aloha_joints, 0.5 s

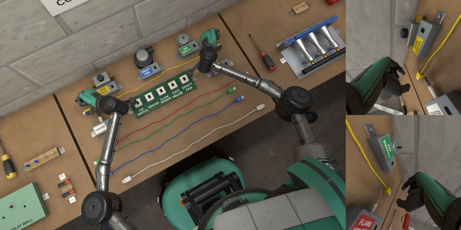R joints 67 32 -70 71 9 -80 27, 660 -317 65, 0 -73 -68, 100 -1 0, 17, tips 15 24 124, 15 69 125, 6 44 75, -10 40 66, -21 39 60. L joints 69 30 -71 71 11 -80 29, 663 296 68, 0 71 -71, -100 0 0, 17, tips 15 -24 124, 15 -69 125, 6 -44 74, -10 -41 66, -22 -39 60. Torso joints 261. Base. Camera 279 103 1070, 18 -10 -98, -48 -88 0
[1.206, 0.532, -1.242, 1.241, 0.190, -1.402, 0.504, 0.18, 0.015, -0.024, 0.124, 0.015, -0.069, 0.125, 0.006, -0.044, 0.074, -0.010, -0.041, 0.066, -0.022, -0.039, 0.060, 1.175, 0.561, -1.214, 1.248, 0.152, -1.392, 0.474, 0.18, 0.015, 0.024, 0.124, 0.015, 0.069, 0.125, 0.006, 0.044, 0.075, -0.010, 0.040, 0.066, -0.021, 0.039, 0.060, 0.261, 0.000, 0.000, 0.000]

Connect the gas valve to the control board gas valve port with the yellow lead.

[1.160, 0.477, -1.264, 1.133, 0.145, -1.324, 0.555, 0.18, 0.015, -0.024, 0.124, 0.014, -0.069, 0.125, 0.006, -0.043, 0.075, -0.010, -0.041, 0.066, -0.022, -0.039, 0.060, 1.148, 0.513, -1.266, 1.149, 0.118, -1.327, 0.546, 0.18, 0.015, 0.024, 0.124, 0.015, 0.069, 0.125, 0.006, 0.044, 0.075, -0.010, 0.040, 0.066, -0.021, 0.039, 0.060, 0.260, 0.000, 0.000, 0.000]
